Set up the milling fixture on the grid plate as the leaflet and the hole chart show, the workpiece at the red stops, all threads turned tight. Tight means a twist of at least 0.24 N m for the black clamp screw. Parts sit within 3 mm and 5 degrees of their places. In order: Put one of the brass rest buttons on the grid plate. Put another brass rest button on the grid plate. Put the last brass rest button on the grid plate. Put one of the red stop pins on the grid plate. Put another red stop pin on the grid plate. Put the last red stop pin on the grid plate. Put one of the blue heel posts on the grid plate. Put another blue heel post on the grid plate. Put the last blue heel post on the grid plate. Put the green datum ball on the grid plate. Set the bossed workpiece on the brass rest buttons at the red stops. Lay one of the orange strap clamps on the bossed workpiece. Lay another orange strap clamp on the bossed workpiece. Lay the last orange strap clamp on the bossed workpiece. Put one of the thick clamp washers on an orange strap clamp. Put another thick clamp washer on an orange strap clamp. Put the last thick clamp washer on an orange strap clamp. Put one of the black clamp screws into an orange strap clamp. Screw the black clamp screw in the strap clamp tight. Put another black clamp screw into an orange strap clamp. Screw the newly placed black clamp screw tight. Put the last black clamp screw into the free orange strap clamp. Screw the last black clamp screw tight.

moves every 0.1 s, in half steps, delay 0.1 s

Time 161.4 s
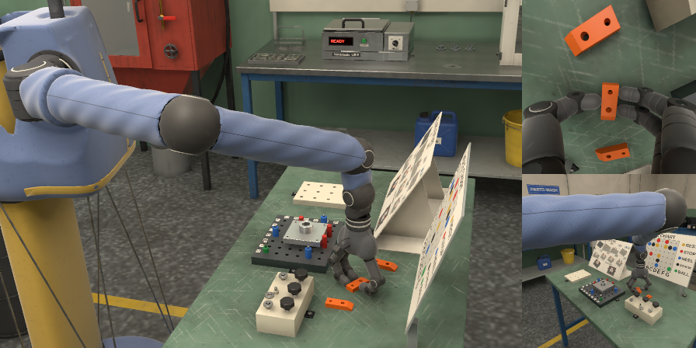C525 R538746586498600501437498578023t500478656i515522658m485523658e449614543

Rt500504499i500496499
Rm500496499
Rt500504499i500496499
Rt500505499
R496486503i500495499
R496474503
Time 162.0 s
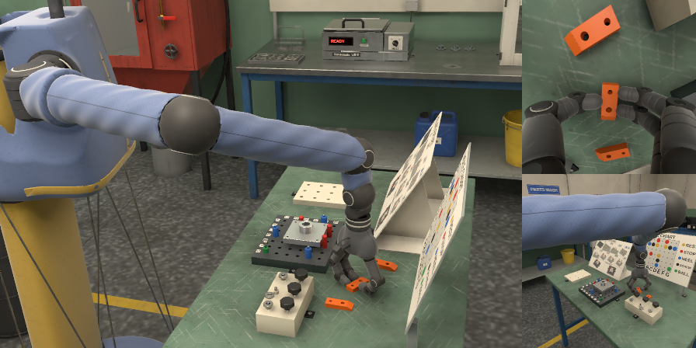C525 R538746586498600501437498578020t500479657i515521659m485522658e449614543

R498462502500502500500t500505498m500495499
R497452505e503478506
R495434505500496500500e498464502
R492420511500488500500
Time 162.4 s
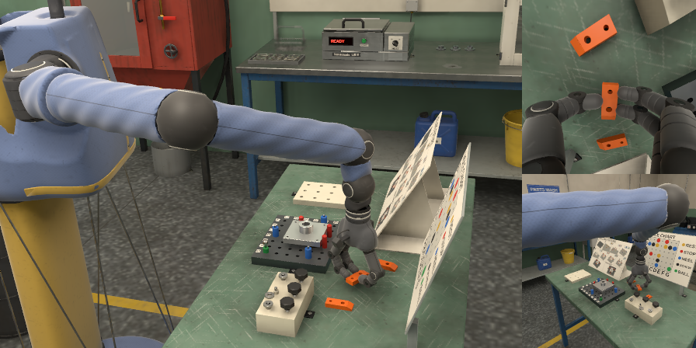C525 R537739586498600501438498579020t500479657i515521659m485521659e448610542

R473426533500478500500
R450442557498470502500
R439468571498464502500
R436488579500462502500
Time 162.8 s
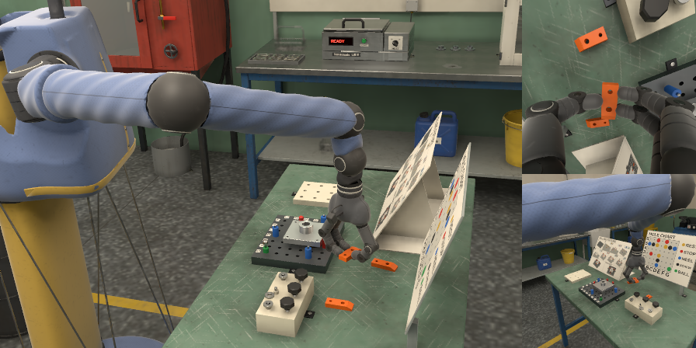C525 R532725593499600500427499568020t500479657i515521659m485521659e445600540

R432498580500462502500e503490506
R432500580500462502500e508490511
R437506575500468502500e510498511
R447512563502474502500
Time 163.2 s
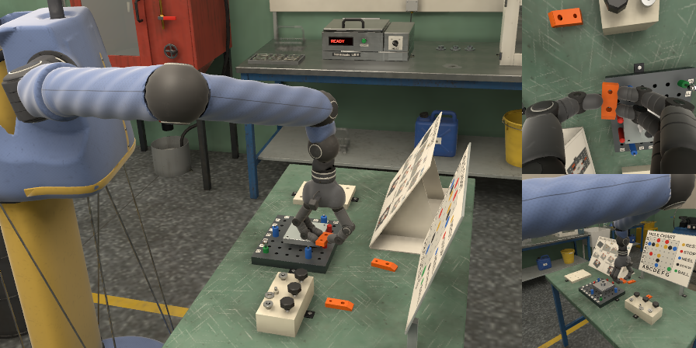C525 R516724611498600499409499542020t500479657i515521659m485521659e445597542

R466520540502484502500
R484524517500492502500
R495518505
hold
